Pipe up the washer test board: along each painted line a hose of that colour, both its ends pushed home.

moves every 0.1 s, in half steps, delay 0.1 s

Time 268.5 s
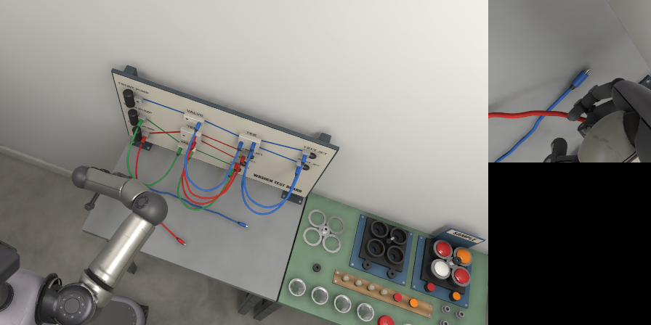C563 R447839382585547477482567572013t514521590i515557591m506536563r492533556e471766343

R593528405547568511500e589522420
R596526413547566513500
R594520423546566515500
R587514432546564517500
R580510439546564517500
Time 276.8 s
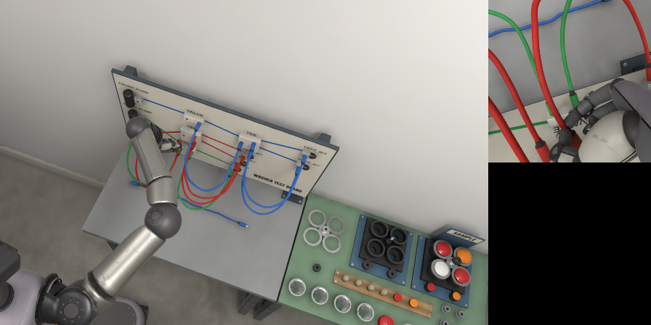C563 R482804411588545515453587516000t514531590i516546592m505538553r492536546e477754334

R504502503502508500500
R509504507502514502500
R510504512
R508502513502508502500
R504500513
R500498512
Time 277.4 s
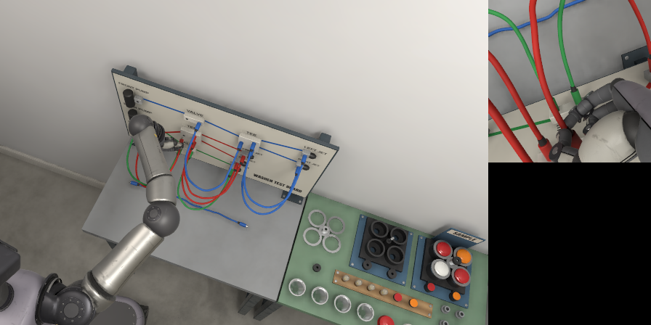C563 R483805412588546510453586520000t514531590i516546592m505538553r492536546e475755336

R496496514
R492494513
R492492515
R492492515t501508496i502492496
Rt501510495i502491494
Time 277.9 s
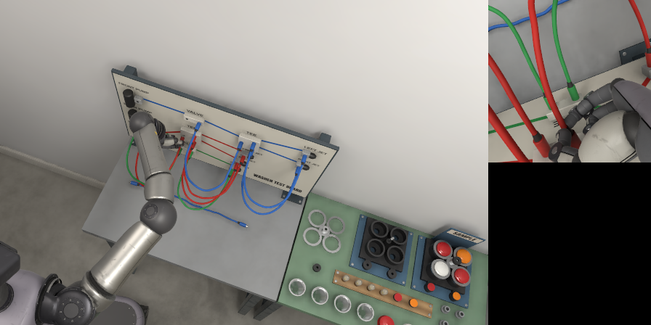C563 R483804414588546509453586521000t515531590i516546592m505538553r492536546e473755338

Rt501511494i502489493
Rt500513493i501488492
Rt500514493i501487492
Rt501515492i502486491
hold
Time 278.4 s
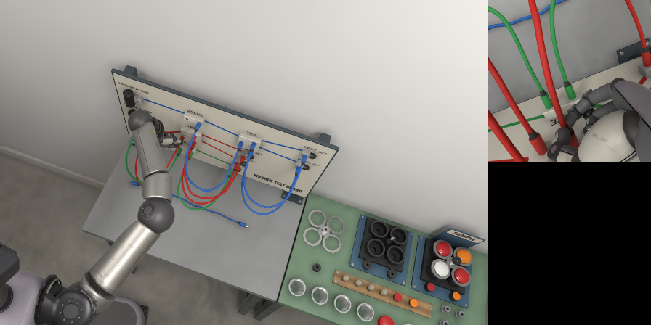C563 R482804415588546510453586521000t516531590i516546592m505538553r492536546e473755338

hold
hold
hold
hold
hold
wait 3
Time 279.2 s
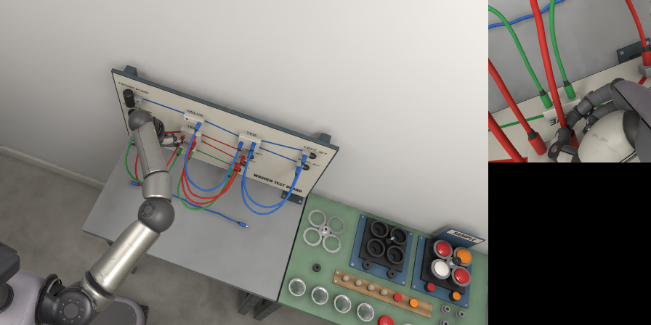C563 R482804415588546510453586521000t516531590i516546592m505538553r492536546e472755338

R502496512
R505496521
R508496529
R509498536
R509498538
R506500529
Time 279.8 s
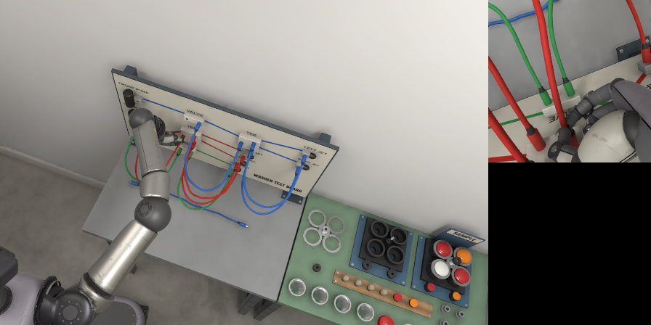C563 R483804416588547509453586520000t516531590i516546591m505538553r492536546e470756341

R500498516
R497500504e514498488
R495498495e521496481
R494498489
R494498489
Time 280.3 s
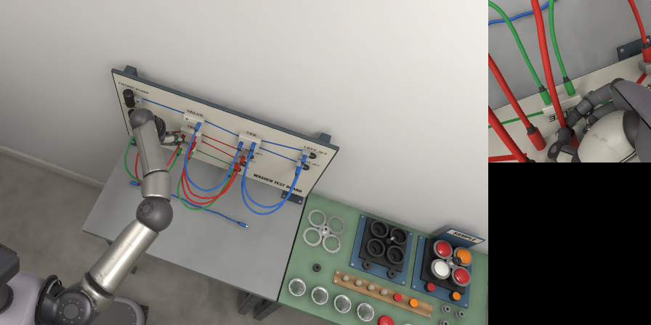C563 R483804416588546510453586520000t516531590i516546592m505538553r492536546e472755339

hold
R495496491t501512493i503488492
Rt501514492i503487491
Ri503486491
hold
hold
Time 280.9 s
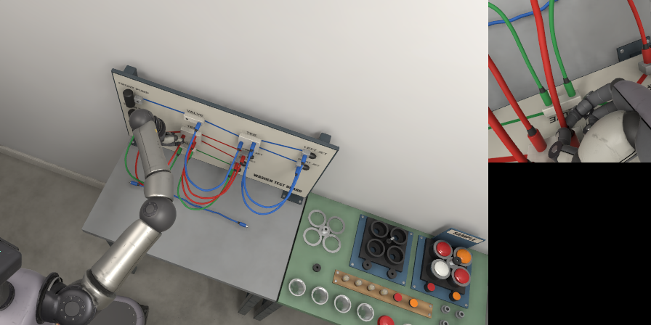C563 R483804416588546510453586521000t515532590i516546592m505538553r492536546e473755338

Rt501509494i502491493m500499502r500499502
Rt500501498i500500497m500498506r500497505
Rt499494500i499506499m500499506r500499506
Rt500493501i499507500m500499507r500499507
Rt500493501i499507501m500499503
Rt500497500i499503500m500500503
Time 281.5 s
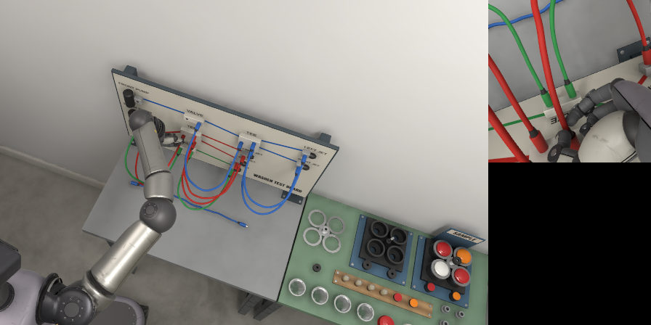C563 R483803415588546510453586521005t515526590i515552591m505536560r492534554e473755338

Ri500501500
hold
Rm500501501
hold
hold
R488492500t500496501i500503500
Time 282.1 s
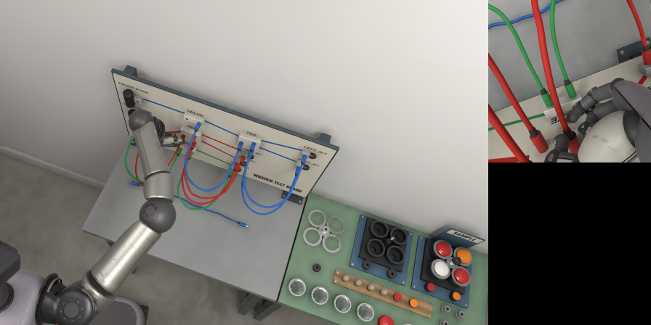C563 R483804415588546510453586521008t514525590i515554592m505537562r492534555e473755338

R479486503
R471482504t500497500
R471482502i499501500
R473482488503506505500
R479480465509514509500
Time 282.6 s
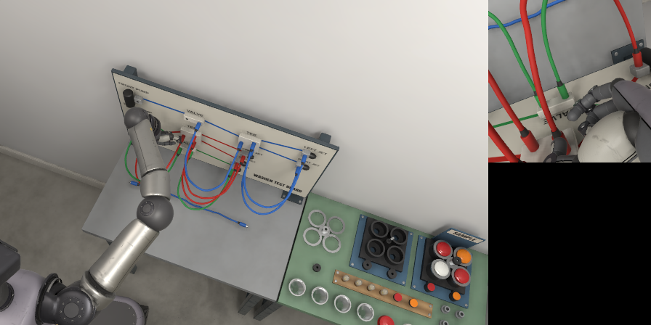C563 R479801416588547510453585521013t514521590i514557592m505537562r492534555e471754339

R483474423520528517500e558482438
R489470383531542523500e588486400
R502472353539552526500e604500368
R516484337544560529500e606520346
R537504334545564527500e599548333
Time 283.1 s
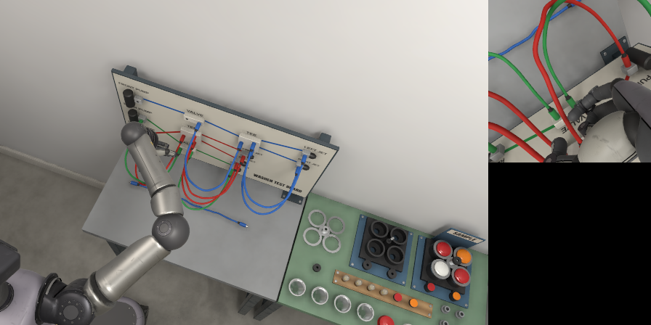C563 R478797395582558498451572549013t514521590i514557592m505537562r492534555e487752321

R552526336545566527500e587578323
R569548346543568525500
R582566358543570523500
R591580374542570518500
R601592390542570514500
